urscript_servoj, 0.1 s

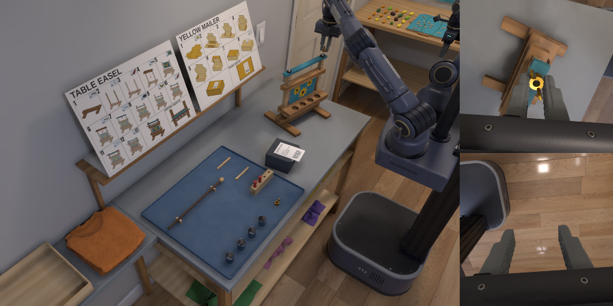R joints 2 -31 -44 118 -37 73 -36, 127 -476 283, 0 0 -100, 0 -100 0, 50. L joints -22 61 37 41 -46 98 -39, 558 -62 339, 1 0 -100, -99 -12 -1, 15. Torso joints 552. Base. Camera -62 1449 1159, 45 -58 -69, -79 -61 0
servoj([0.0288, -0.5431, -0.7663, 2.0632, -0.6524, 1.2758, -0.6339]) # right
rq_move(140) # right
servoj([-0.3765, 1.0608, 0.6396, 0.7222, -0.8054, 1.7148, -0.6737]) # left
rq_move(220) # left
set_torso([0.552])
set_base([0.000, 0.000, 0.0000])

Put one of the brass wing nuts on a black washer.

servoj([0.0284, -0.5426, -0.7673, 2.0627, -0.6523, 1.2753, -0.6344]) # right
servoj([-0.3449, 1.0462, 0.6391, 0.7778, -0.8016, 1.6867, -0.6781]) # left
rq_move(255) # left
set_base([0.000, 0.000, -0.0001])
